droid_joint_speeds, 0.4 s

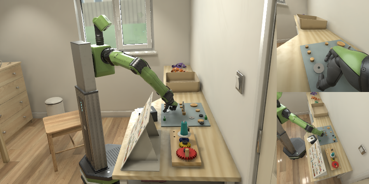R joints -53 92 82 33 98, 349 -469 17, -7 40 -91, 98 18 0, 29, tips 16 16 107, 16 78 107, 6 43 74, -10 40 66. Torso joints 664. Base. Camera -620 -1783 737, 46 83 -32, 86 -50 -6

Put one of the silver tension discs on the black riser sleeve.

[-0.01, -0.01, 0.10, -0.08, -0.03, 0.69, 0.000, 0.000, 0.000, 0.000, 0.000, 0.000, 0.000, 0.000, 0.000, 0.000, 0.000, 0.000, 0.000, 0.000, 0.000, 0.000]
